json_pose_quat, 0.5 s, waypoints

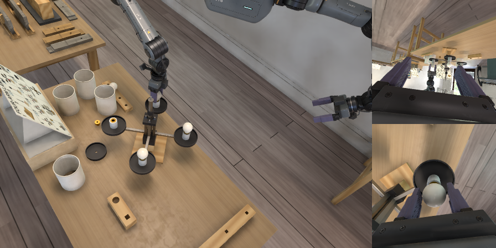R 427 -212 218, -1 -1 -100, -100 5 1, 55. L 312 499 349, 7 -78 -62, 100 9 0, 94. Base. Camera 1275 128 1145, -62 -13 -77, -34 93 12
{"right": {"position": [0.427, -0.212, 0.218], "rotation": [0.005, 0.688, -0.725, -0.001], "gripper": 0.055}, "left": {"position": [0.312, 0.499, 0.349], "rotation": [0.321, 0.608, 0.664, -0.294], "gripper": 0.094}, "base": [0.000, 0.000, 0.000]}

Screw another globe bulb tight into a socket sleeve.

{"right": {"position": [0.426, -0.212, 0.217], "rotation": [0.002, 0.957, -0.289, -0.001]}, "left": {"position": [0.312, 0.498, 0.350], "rotation": [0.321, 0.609, 0.663, -0.294]}}
